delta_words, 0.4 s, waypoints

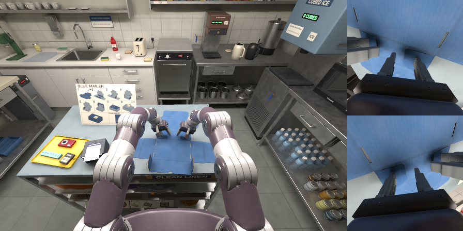R 56 738 590, -32 93 18, -94 -34 7, 50. L -55 738 598, 35 93 13, -94 34 7, 49. Base. Head 0 43. Camera 1649, 0 69 73, 100 0 0

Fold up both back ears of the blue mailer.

R up 40 tipnear 1 tipright 5 open 1 L up 40 tipleft 5 open 1 B500500500
